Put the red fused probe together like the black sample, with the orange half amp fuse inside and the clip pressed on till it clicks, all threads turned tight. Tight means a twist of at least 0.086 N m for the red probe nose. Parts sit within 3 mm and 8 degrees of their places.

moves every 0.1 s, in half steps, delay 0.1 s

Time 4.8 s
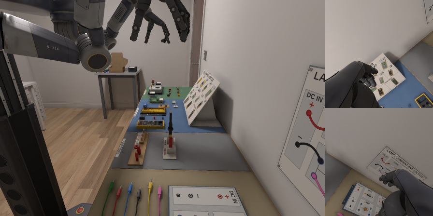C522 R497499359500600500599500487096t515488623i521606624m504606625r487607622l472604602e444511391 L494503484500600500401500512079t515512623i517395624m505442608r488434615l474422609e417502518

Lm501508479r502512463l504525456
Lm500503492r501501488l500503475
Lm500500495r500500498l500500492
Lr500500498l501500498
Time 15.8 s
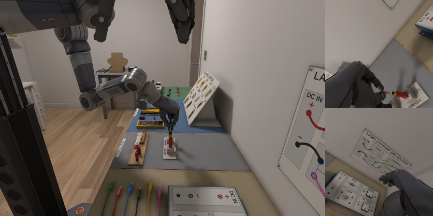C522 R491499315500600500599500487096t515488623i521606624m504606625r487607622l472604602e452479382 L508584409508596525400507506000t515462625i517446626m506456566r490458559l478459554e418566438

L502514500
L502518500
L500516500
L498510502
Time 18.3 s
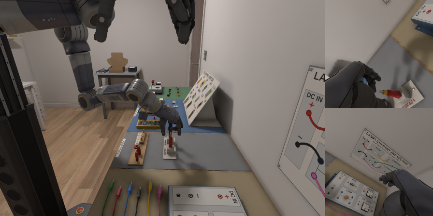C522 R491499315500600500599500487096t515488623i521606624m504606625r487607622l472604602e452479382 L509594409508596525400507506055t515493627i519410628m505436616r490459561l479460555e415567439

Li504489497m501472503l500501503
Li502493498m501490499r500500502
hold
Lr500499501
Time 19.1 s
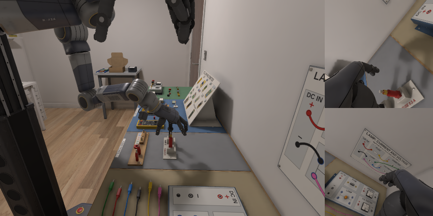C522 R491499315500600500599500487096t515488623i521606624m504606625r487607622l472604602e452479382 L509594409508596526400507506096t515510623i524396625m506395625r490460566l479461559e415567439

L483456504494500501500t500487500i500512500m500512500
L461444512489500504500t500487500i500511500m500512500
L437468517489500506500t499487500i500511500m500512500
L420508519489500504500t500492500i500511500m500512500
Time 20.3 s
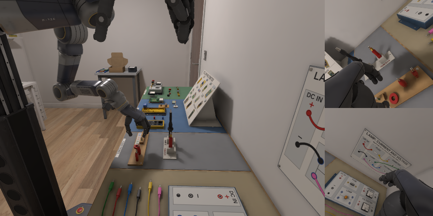C522 R491499315500600500599500487096t515488623i521606624m504606625r487607622l472604602e452479382 L470601417501600501400501505047t515484624i523423626m506422625r490460566l479461559e378561457

L496520501
Lt500501500
L498500500
hold
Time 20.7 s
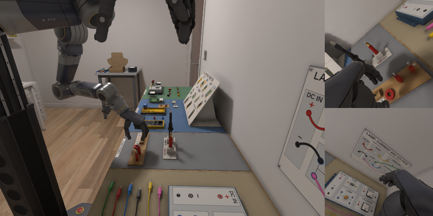C522 R491499315500600500599500487096t515488623i521606624m504606625r487607622l472604602e452479382 L469605417500600500400500505045t515483624i523423626m506423625r490460566l479461559e376560459

Lt500499500i500502500m500502500
L500510500t500497500
L500528500t500499500m500501500
L500540500t500498500i500502500m500501500
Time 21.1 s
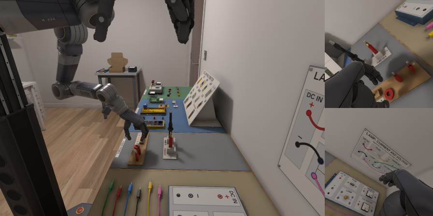C522 R491499315500600500599500487096t515488623i521606624m504606625r487607622l472604602e452479382 L469607417500600500400500505042t515482624i523425626m506425625r490460566l479461559e375560459

L498544500t500499500i500501500
L498536500
L498524500
L500512500
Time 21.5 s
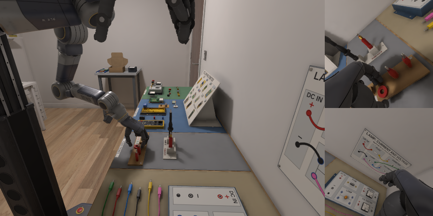C522 R491499315500600500599500487096t515488623i521606624m504606625r487607622l472604602e452479382 L469615417499600500400499505040t515481624i523426626m506425625r490460566l479461559e375560459

hold
L496502501500500500500
hold
Lt500499500i501501500m500502500
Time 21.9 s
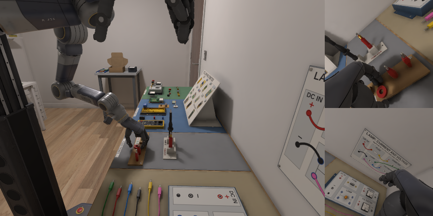C522 R491499315500600500599500487096t515488623i521606624m504606625r487607622l472604602e452479382 L469616417500600500400500505040t515481624i523427625m506426625r490460566l479461559e375560459

Lt500495500i500505500m500505500
Li500505500
Lt500496500i500506500m500505500
Lt500496500i500506500m500505500
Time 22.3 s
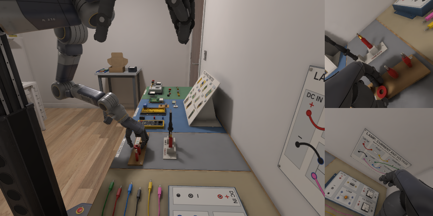C522 R491499315500600500599500487096t515488623i521606624m504606625r487607622l472604602e452479382 L470616417501600500400501505032t515477624i524430626m506430625r490460566l479461559e375560459

Lt500496500i500506500m500505500
Lt500496500i500507500m500505500
Lt500496500i500507499m500505500
Lt500501500i500508499m501500500
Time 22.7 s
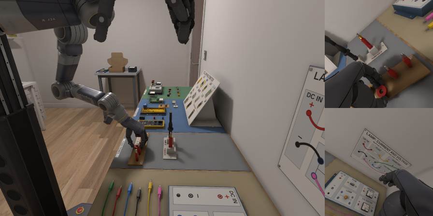C522 R491499315500600500599500487096t515488623i521606624m504606625r487607622l472604602e452479382 L470616417501600500400501505023t515473625i524435626m506436626r490460566l479461559e375560459

Lt500498499i499503499m500501499
Lt500492498i499503499m500503499r500500499l500500499
Lt501490498r500500497l501500497
Lm500503499
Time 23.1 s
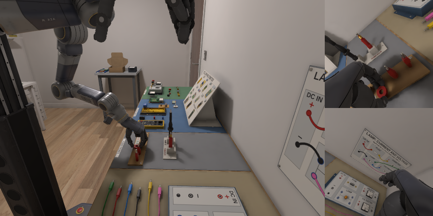C522 R491499315500600500599500487096t515488623i521606624m504606625r487607622l472604602e452479382 L469616417500600500400500505021t515473624i524438626m506436625r490460565l478461559e375560459

Lt501492499r500500497l501499497
Lt501493499i499504499r500500497
L498494500m500504499l500499498
L498482500r500499498l500499498
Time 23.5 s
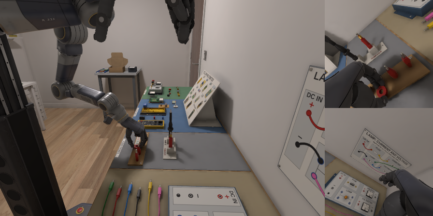C522 R491499315500600500599500487096t515488623i521606624m504606625r487607622l472604602e452479382 L469616417500600500400500505021t515473625i524437626m506436625r490460561l479460555e375560459

L511464496t500495498i500503499m500503499r500499498
L526448493t500495499
L545440490i500502500r500499500l500500501
L565438486t501494499
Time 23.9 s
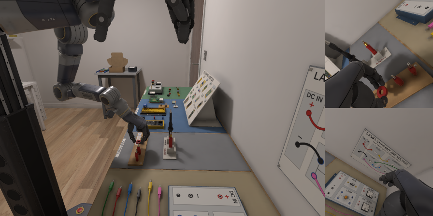C522 R491499315500600500599500487096t515488623i521606624m504606625r487607622l472604602e452479382 L473607417500600500400500505021t515473624i524438625m506437625r490459559l479459553e378561458

R498500500 L576438482m500502499
L580436483
L580436483
L578436482
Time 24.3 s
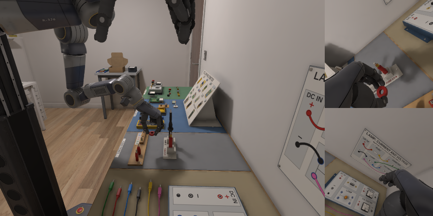C522 R491499315500600500599500487096t515488623i521606624m504606625r487607622l472604602e452480382 L490594413500600500400500505021t515473625i524438626m507436625r490458560l478459554e395567449

L575440484
L569450485
L550476489
L524506493
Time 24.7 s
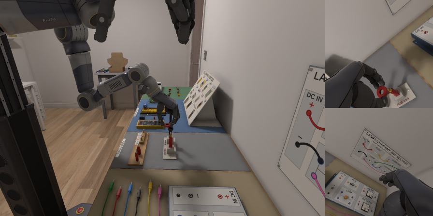C522 R491499315500600500599500487096t515488623i521606624m504606625r487607622l472604602e452479382 L507582409500600500400500505021t515473625i524438626m507436625r490458560l478459554e415567440

L504516499
L498508500
hold
Lt500496499i499503499m500502500
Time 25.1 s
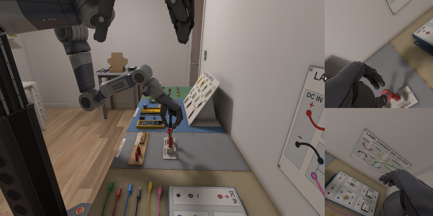C522 R491499315500600500599500487096t515488623i521606624m504606625r487607622l472604602e452479382 L508585409500600500400500505015t516469624i524439626m506438625r490458560l478459554e417567439

L498500500t499497500i499503499m500502500
Lt499498501i500505500m500504501r500501506l500502505
hold
Lt500497500i500504500m500504500
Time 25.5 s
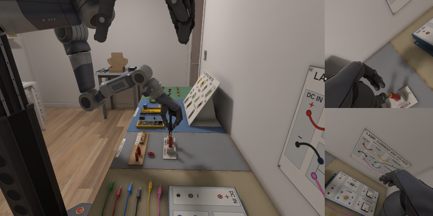C522 R491499315500600500599500487096t515488623i521606624m504606625r487607622l472604602e452479382 L508585409500600500400500505009t515466624i523444625m506441625r491459563l478461557e417567439

Lt500496500i500505500m500505500
Lt500496500m500505500
Lt500496500i500503500m500505500
L498494500500504500500t500506500i500489500m500491500
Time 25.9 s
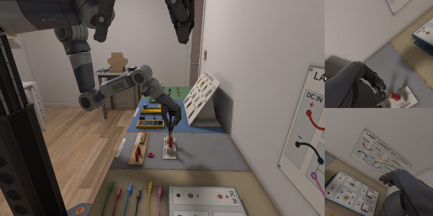C522 R491499315500600500599500487096t515488623i521606624m504606625r487607622l472604602e452479382 L508585409500600500400500505000t515462624i524449626m507447625r490459566l478461559e417567439

L496484499500514500500t500516500i501483500m500481500
L492478500500524498500t500521500i500479500m500477500
L482486498498530498500i500484500
L472502496498534500500
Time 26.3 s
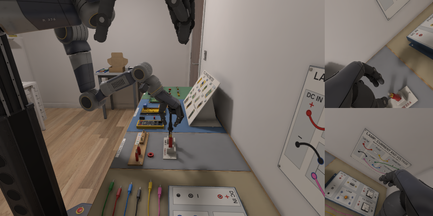C522 R491499315500600500599500487096t515488623i521606624m504606625r487607622l472604602e452479382 L507582409501600500402501518035t515478624i524430626m507427625r490459566l478461559e417567439

L472516496498534500500
L474524496500534498500
L476528497500536498500
L476530497498536500500
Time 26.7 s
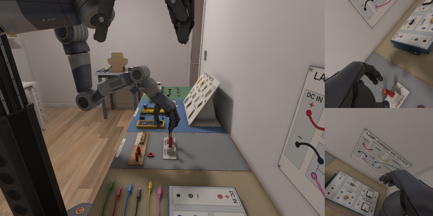C522 R491499315500600500599500487096t515488623i521606624m504606625r487607622l472604602e452479382 L502586408501600499410501543045t515483624i524424626m507423625r490459566l478461559e412567441

L476530497498534500500
L476528497498534498500
L474530496498534498500
L475528494500536500500
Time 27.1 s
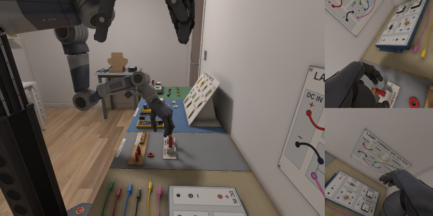C522 R491499315500600500599500487096t515488623i521606624m504606625r487607622l472604602e452479382 L497592407502600498424503565045t515483624i524424626m507423625r490459566l478461559e408568443

L477528495500536500500
L476528497498536500500
L474530496498534500500
L474530496500534498500
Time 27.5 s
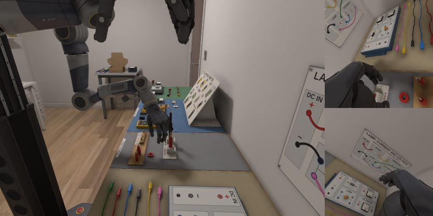C522 R491499315500600500599500487096t515488623i521606624m504606625r487607622l472604602e452479382 L492599406501600496444504583045t515483624i524424626m507423625r490459566l478461559e406568443

L476528497500534498500
L479526495498534500500
L480524496498530500500
L484518498500522500500
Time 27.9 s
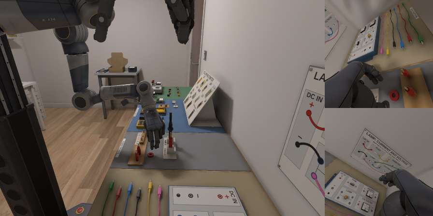C522 R491499315500600500599500487096t515488623i521606624m504606625r487607622l472604602e452479382 L487605405501600495467505594045t515483624i524424626m507423625r490459566l478461559e407568443

hold
L496500499
hold
hold
L498518500t500498500i500502500m500501500
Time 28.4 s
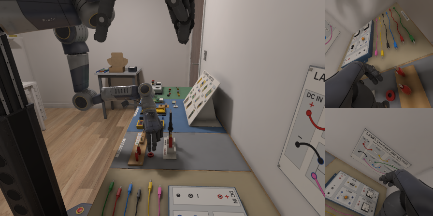C522 R491499315500600500599500487096t515488623i521606624m504606625r487607622l472604602e452479382 L486607405501600496473504596045t515483624i524424626m507423625r490459566l478461559e407568443

L498536500t500493499i500504499m500503499r500500499l501499499
L498544500t500497500i500502500m500501500r500501500l501500500
L498542502t500494499i500503499m500503499r500500499l500500499
L498532502t500502500i500499500m500501500r500500501l500500501
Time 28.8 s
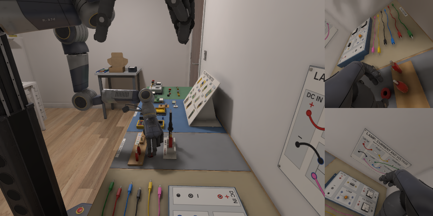C522 R491499315500600500599500487096t515488623i521606624m504606625r487607622l472604602e452479382 L486615405500600496473504596038t515479624i524426625m507425625r491460565l479461559e407568443

L498518500500500498500
L498508500t500503501
L498504500
Lt499502501
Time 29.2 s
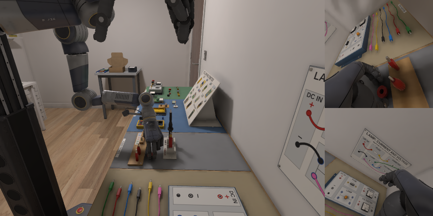C522 R491499315500600500599500487096t515488623i521606624m504606625r487607622l472604602e452479382 L486618405501600496473504596038t516479624i524426625m507426625r491460566l479461560e406568443

hold
Lt499498500i500504500m500504500
L498504502t499496500
Li500504500m500504500
Li500504500m500504500
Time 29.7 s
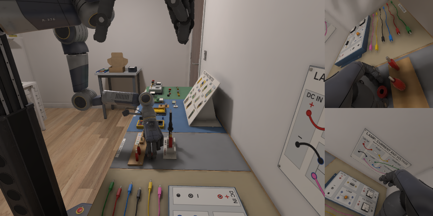C522 R491499315500600500599500487096t515488623i521606624m504606625r487607622l472604602e452480382 L486618405501600496473504596035t516478624i524429625m507429625r490460566l479461560e406568443

Lt499496500i500504500m500504500
Lt499496500i500504500m500504500
Lt499495500i500504500m500504500
Lt499494500i500504500m500504500
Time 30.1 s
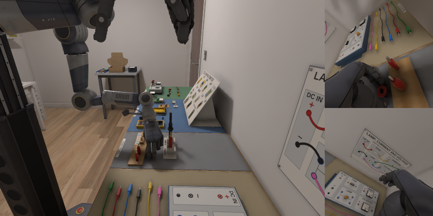C522 R491499315500600500599500487096t515488623i521606624m504606625r487607622l472604602e452480382 L486618405501600496473504596029t516477625i524434625m507434625r490460566l479461560e406568443

Li500504500m500504500
Lt499493499i500504500m500504500
Lt499492499i500504500m500504500
Lt499496499i500505500m499500500
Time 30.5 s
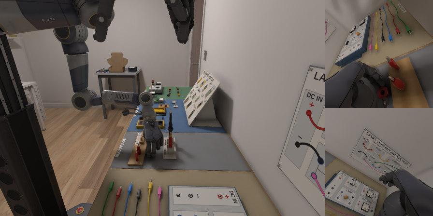C522 R491499315500600500599500487096t515488623i521606624m504606625r487607622l472604602e452480382 L486617405501600496473504596023t516476625i524438625m507438625r490460566l479461560e406568443

Lt500494499i499501500m500501500
Lt500489498i499502499m500503499r500500498l500500498
Lr500500497
Lt500488498l501500497
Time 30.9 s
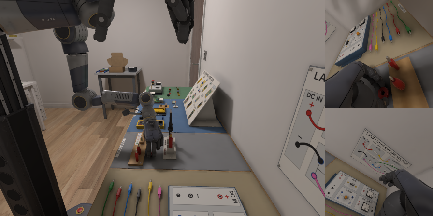C522 R491499315500600500599500487096t515488623i521606624m504606625r487607622l472604602e452480382 L486617405501600496473504596022t516477625i524440625m506440625r491460565l479461559e406568443

L498504498r499500497
L498496498r499500497l501500498
L498488498i500503499r500500497l500500498
L498478498
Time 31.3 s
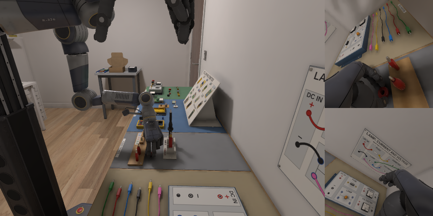C522 R491499315500600500599500487096t515488623i521606624m504606625r487607622l472604602e452480382 L486617405501600496473504596018t515473625i524440625m506439625r490460561l479461556e406568443

L496476499t500495499m500506498r500499498l500499498
L496482501
hold
Lt500494499m499506497r500499499l500499499
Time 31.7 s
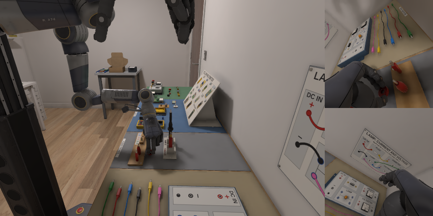C522 R491499315500600500599500487096t515488623i521606624m504606625r487607622l472604602e452479382 L486613405501600496473504596017t516472625i524441625m507439626r490459559l479460554e406568443

hold
L500500500t500495499m499504498
L500508500i499501500
L498518500t500496499l500500501
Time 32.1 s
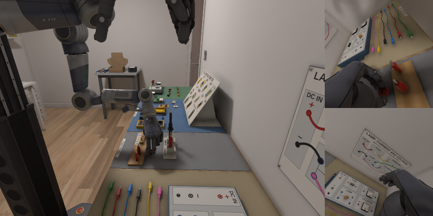C522 R491499315500600500599500487096t515488623i521606624m504606625r487607622l472604602e452479382 L486613405501600496473504596017t515472625i524442625m506439626r490458558l478459553e406568443

L498518500r500500501
L498514500i500499500l501501501
Li501500500m500503499r500500501l501501501
L498504500r500500501
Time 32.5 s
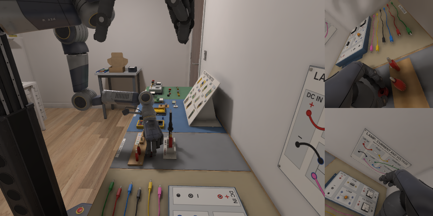C522 R491499315500600500599500487096t515488623i521606624m504606625r487607622l472604602e452479382 L486616405501600496473505596017t516472625i523442625m506439625r490458559l479459554e406568443

Li500499500m500502499l500500501
hold
Lt500497499
Lt500499500i501500500m500501500
Lt500501500i501499500m500499500l500500499
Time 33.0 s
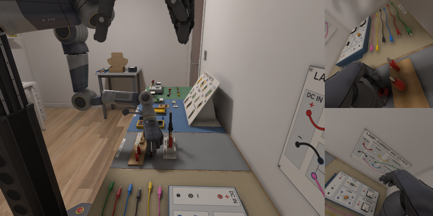C522 R491499315500600500599500487096t515488623i521606624m504606625r487607622l472604602e452480382 L486617405501600496473505596017t516472625i523442624m506439625r490458560l478460555e406568443

Lt500502500i500498500m500498500
Lt500503500i500496501m500496501
Lt500504500i500495501m500495501
Lt500506500i500487501m500490500r500500502l501501502
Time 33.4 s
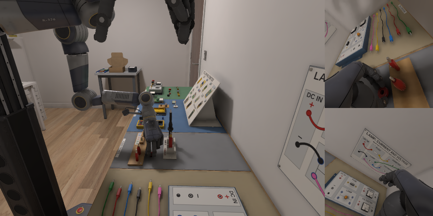C522 R491499315500600500599500487096t515488623i521606624m504606625r487607622l472604602e452480382 L486617405501600496473504596021t516475625i524440624m506437625r490458560l478460554e406568443

Lt500503500m500492500l501501504
Lt500501500i500493500
Lt500499500r500500502l500500502
L498500500l500500502
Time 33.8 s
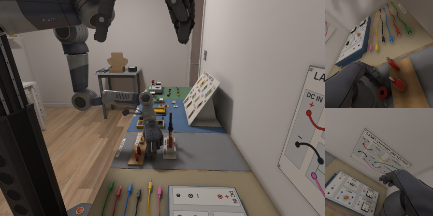C522 R491499315500600500599500487096t515488623i521606624m504606625r487607622l472604602e452479382 L486617405501600496473504596036t515479625i524428625m506428626r490458562l479461558e406568443

L496502499502500500500r499500502
L496504501506500501500
L496504501r500501501
L496504501
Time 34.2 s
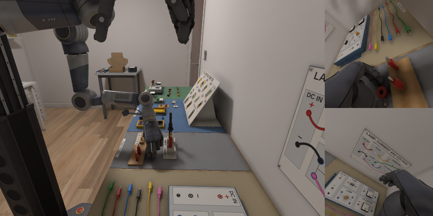C522 R491499315500600500599500487096t515488623i521606624m504606625r487607622l472604602e452479382 L486618405501600498473502596035t515478625i524428625m506428626r490458565l479461559e406568443

Lr500501501
L496504501t500501500
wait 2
L500504502t500496500i500504500m500505500
L502502502i500505500
L502502500t500495500m500506500
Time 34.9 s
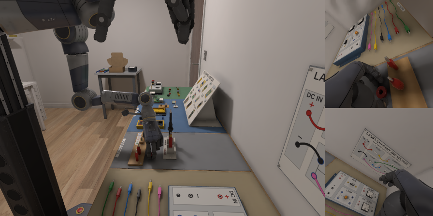C522 R491499315500600500599500487096t515488623i521606624m504606625r487607622l472604602e452479382 L486618405501600499473501596033t515477624i524429625m506429626r490460566l479461559e406568443

Lt500495500i500505500m500506500
Lt499494500i500505500m500506500
L500504500t499493499i500505500m500506499
Lt499492499i500505500m500506499
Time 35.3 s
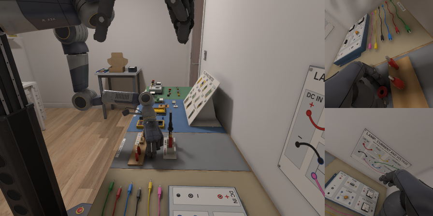C522 R491499315500600500599500487096t515488623i521606624m504606625r487607622l472604602e452480382 L486618405500600499473501596024t516475625i524436625m506437626r490460566l479461559e407568443

Lt499497499i500505500m500500499
Li500505500
Lt499493498i499501499m500503499
Lt499489498i499502499m500505499r500500498l500500498
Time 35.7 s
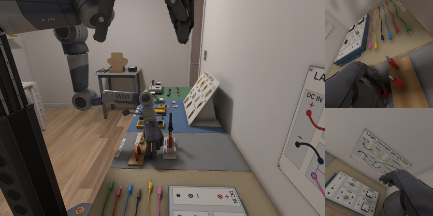C522 R491499315500600500599500487096t515488623i521606624m504606625r487607622l472604602e452480382 L486618405500600499473501596021t516475625i524440626m506438625r490460566l479461559e407568443

Lr500500497
Ll501500497
Lr500500497
L498502498t499491498r500500497l501499498
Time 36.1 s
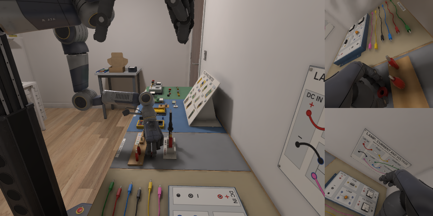C522 R491499315500600500599500487096t515488623i521606624m504606625r487607622l472604602e452480382 L486618405500600499473501596020t516474625i524440626m506439625r490460563l479461557e407568443

L498496498m500503499l500500498
L498488500t499492498i500502499r500499498l500499498
L498478500
L498474502t500493499r500499500
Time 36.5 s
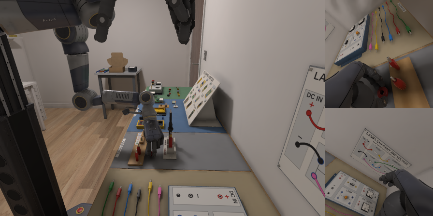C522 R491499315500600500599500487096t515488623i521606624m504606625r487607622l472604602e452480382 L486616405500600498473502596020t515474625i524439625m506438626r490459560l479460554e407568443

L498482500l500500501
Lt501494499r500500501
hold
hold
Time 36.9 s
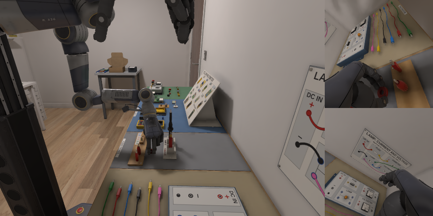C522 R491499315500600500599500487096t515488623i521606624m504606625r487607622l472604602e452479382 L486613405501600498473502596020t516474625i524439625m506438626r490459560l478460555e407568443

L498488500500496500500
L498474500500486500500
L504456501500468500500
L512442503500452500500
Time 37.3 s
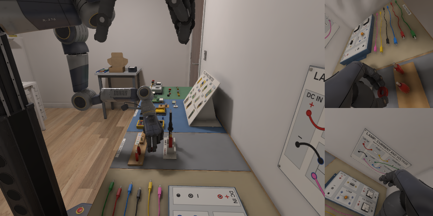C522 R491499315500600500599500487096t515488623i521606624m504606625r487607622l472604602e452479382 L486610405500600498466502594020t516474625i524439625m506438626r490459560l478460555e406568444

L523438505500444500500
L534442505500442500500
L542446505500442500500
L545450508500440500500
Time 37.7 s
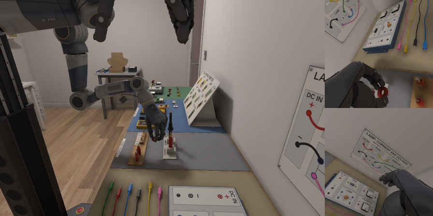C522 R491499315500600500599500487096t515488623i521606624m504606625r487607622l472604602e452479382 L492597406501600499431501572020t516474625i524439625m506438626r490459560l478460555e404568444

L545450508500440500500
L546450506500440500500
L548454507500442500500
L545460508500444500500
